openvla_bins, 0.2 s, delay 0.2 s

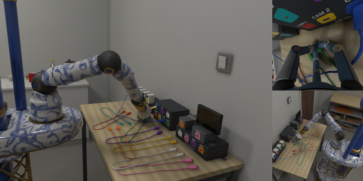R 71 176 1348, 25 52 82, -29 85 -45, 7, tips 0 -7 142, 13 1 145, -14 1 144. Base. Camera 547, 4 -96 -27

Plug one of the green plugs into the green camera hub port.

128 118 125 128 128 128 0 128 128 128 128 128 128 128 128 128 128 128 128
